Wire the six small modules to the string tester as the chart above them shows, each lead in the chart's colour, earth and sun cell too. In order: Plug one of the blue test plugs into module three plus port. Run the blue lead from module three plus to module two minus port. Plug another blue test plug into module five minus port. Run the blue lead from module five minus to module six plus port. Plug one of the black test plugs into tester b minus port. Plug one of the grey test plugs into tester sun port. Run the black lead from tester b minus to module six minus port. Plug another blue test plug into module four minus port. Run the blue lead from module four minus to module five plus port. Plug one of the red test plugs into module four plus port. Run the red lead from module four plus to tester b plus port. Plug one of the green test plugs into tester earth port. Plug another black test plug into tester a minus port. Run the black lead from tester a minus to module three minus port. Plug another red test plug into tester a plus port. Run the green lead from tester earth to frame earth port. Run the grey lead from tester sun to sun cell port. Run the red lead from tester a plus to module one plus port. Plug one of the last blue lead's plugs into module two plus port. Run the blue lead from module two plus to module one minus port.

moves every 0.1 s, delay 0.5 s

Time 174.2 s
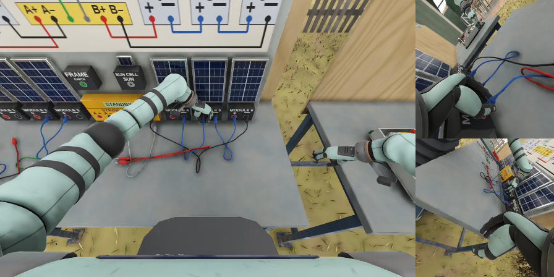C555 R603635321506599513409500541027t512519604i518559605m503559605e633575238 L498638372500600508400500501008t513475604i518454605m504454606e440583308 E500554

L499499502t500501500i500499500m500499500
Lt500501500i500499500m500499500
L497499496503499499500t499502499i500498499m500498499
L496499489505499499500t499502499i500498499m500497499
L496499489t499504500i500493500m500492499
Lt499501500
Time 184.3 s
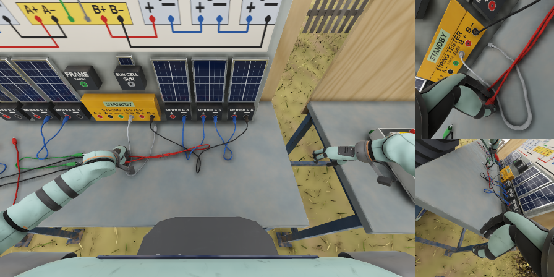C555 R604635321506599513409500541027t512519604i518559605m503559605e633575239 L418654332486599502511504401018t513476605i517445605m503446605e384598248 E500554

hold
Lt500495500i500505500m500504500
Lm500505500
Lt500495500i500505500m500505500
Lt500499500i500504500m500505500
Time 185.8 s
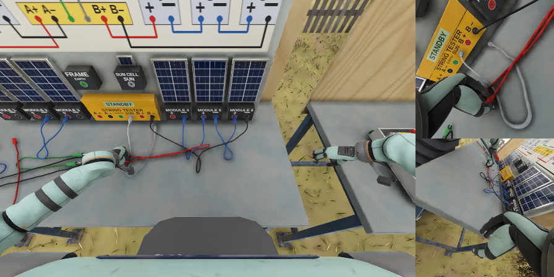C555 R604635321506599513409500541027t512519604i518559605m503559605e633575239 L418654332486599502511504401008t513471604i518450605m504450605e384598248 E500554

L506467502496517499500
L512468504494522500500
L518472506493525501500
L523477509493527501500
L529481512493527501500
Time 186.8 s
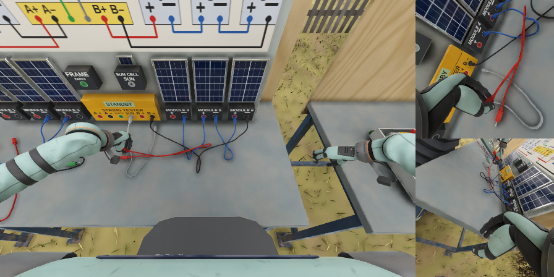C555 R604635321506599513409500541027t512519604i518559605m503559605e633575239 L427635335484599496463491407008t513471604i517450606m504450605e376582259 E500554

L535501520496526505500
L532504521496527505500
L528506522497527506500
L523507523499526506500
L516507523500525506500
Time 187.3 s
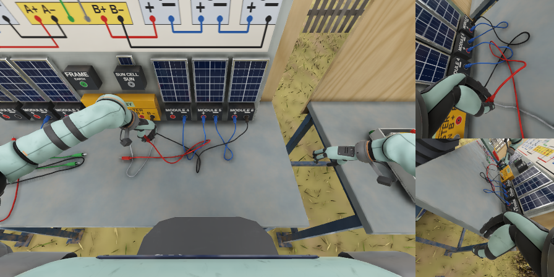C555 R604635321506599513409500541027t512519604i518559605m503559605e633575238 L447632345474597496424477439008t513471604i517450605m504450605e386581280 E500554

L510507522500523506500
L505505519500516504500
L500502513500507502500
L498499507
L499498501501500500500
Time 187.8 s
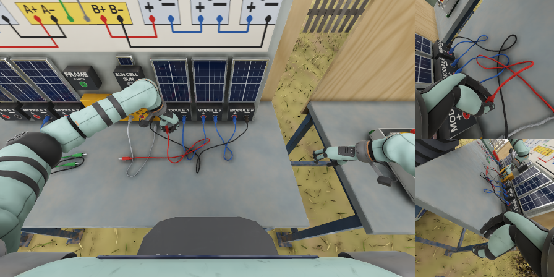C555 R604635321506599513409500541027t512519604i518559605m503559605e633575238 L462635358463593506408465485008t513471604i517450605m504450605e406581299 E500554

L499498499
hold
hold
L499499499
hold
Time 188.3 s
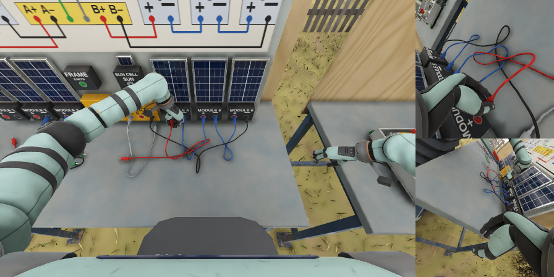C555 R603635321506599513409500541027t512519604i518559605m503559605e633575238 L464637366460591512409460503008t513471604i517450605m504450605e418580305 E500554

L498499499i500513495m500506498
hold
hold
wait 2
L499499499501499500500t504483494
L499499501503497500500t503488496i498509496m500505497
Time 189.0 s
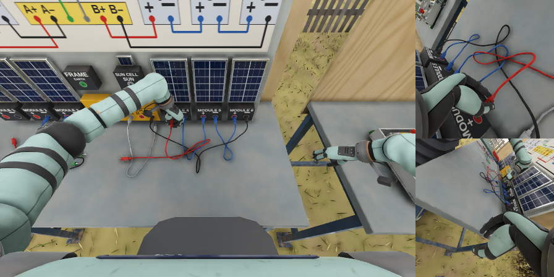C555 R603635321506599513409500541027t512519604i518559605m503559605e633575238 L464637366460591513409460503008t513471604i518450606m503450605e418580305 E500554

L498499502503497500500m500505498
L498499502
L499498502i499509497
L500498502
L499499502
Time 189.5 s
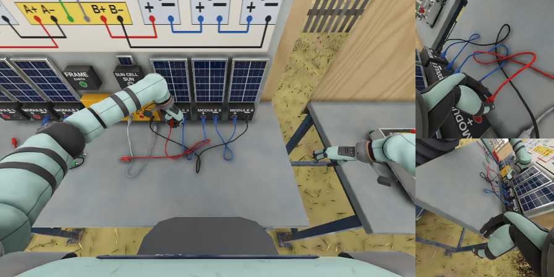C555 R604635321506599513409500541027t512519604i518559605m503559605e633575238 L464637366460591514409460501008t513471604i519450605m503450605e418580305 E500554

L499498502501500500500
L499498503
L499498504t501486495i500511496
L499499505t500484494i500512495m501505498
L499499500t499482494i499513495
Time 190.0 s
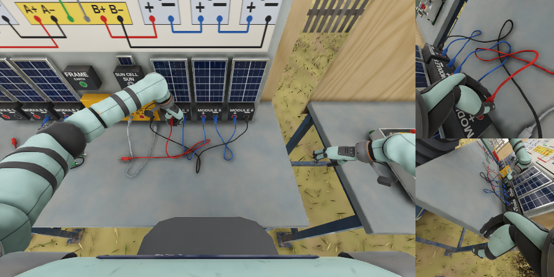C555 R604635321506599513409500541027t512519604i518559605m503559605e633575238 L464637368460590514409459499009t513471604i517450605m503450605e419580305 E500554

Lt498482493
hold
hold
hold
hold
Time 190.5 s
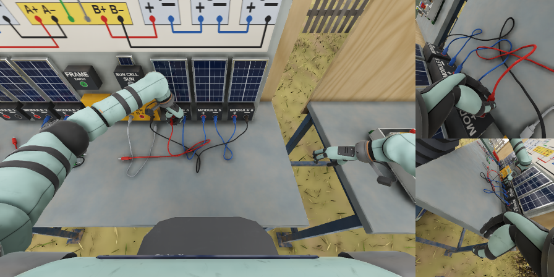C555 R603635321506599513409500541027t512519604i518559605m503559605e633575239 L464637370460590515409459498007t516471604i518450605m503452604e420580307 E500554

Lt498483493i500514494
hold
hold
L499498497
L499499495501501500500
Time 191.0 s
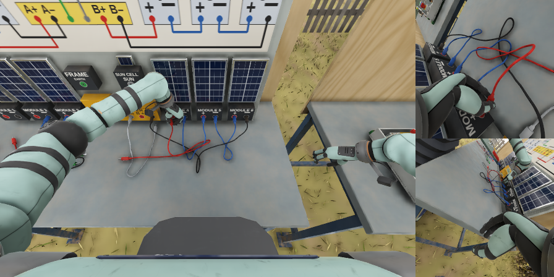C555 R604635321506599513409500541027t512519604i518559605m503559605e633575238 L464637370460590515409459498007t515471604i517450605m504452605e419580306 E500554

L499499495504504500500i498512496
L499498496506507500500
L499499495506507500500
L499499496506507500500t503483494i498512495m500507497
L498499496507507500500
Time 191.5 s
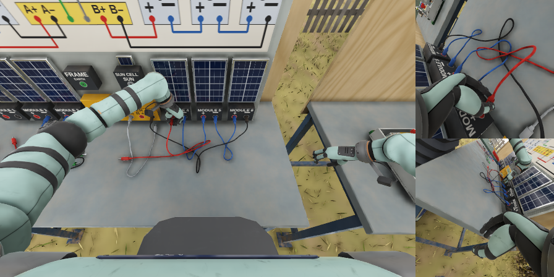C555 R604635321506599513409500541027t512519604i518559605m503559605e633575238 L464637369460590515409459498007t512471604i519451605m504451605e419580306 E500554

L499499496507507500500
L499499497506507500500
L499499497505506500500
L499498498503503499500
hold
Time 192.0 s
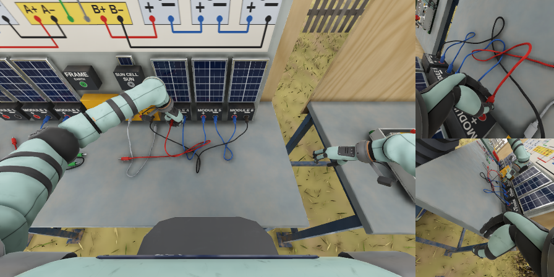C555 R604635321506599513409500541027t512519604i518559605m503559605e633575238 L464637368462588528409459505007t511471604i518451605m504450605e414582303 E500554

L499499499500500500500
hold
L499499498501498500500
L499499498501494499500
L499499498501491499500
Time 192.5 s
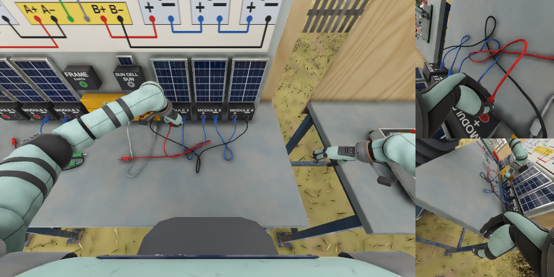C555 R604635321506599513409500541027t512519604i518559605m503559605e633575238 L464637367466585541410459510007t512471604i517451605m503451605e411584300 E500554

L500499498502490499500
L500499498502492499500
L500498499501496499500
L499498499
hold
hold
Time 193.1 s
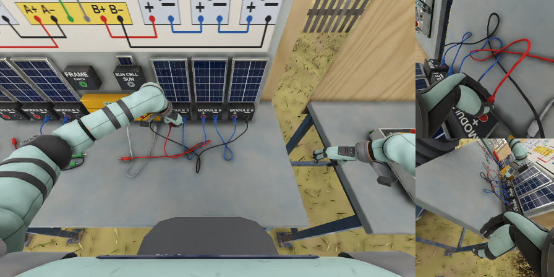C555 R604635321506599513409500541027t512519604i518559605m503559605e633575238 L464637367463584539409459502007t512471604i517451605m503451605e410584299 E500554

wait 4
L498498500
L498498502
L499498502
L499499502
L499499502
L499498502
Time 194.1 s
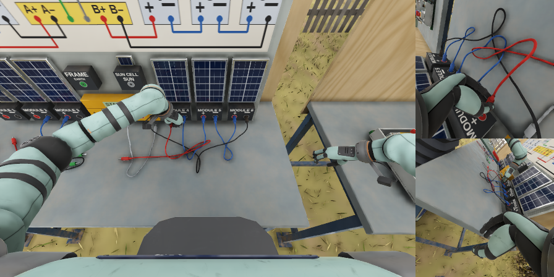C555 R604635321506599513409500541027t512519604i518559605m503559605e633575238 L464637366461584538408460495007t512471604i517451605m503451605e410585299 E500554

L499498503
L500499503
hold
hold
hold
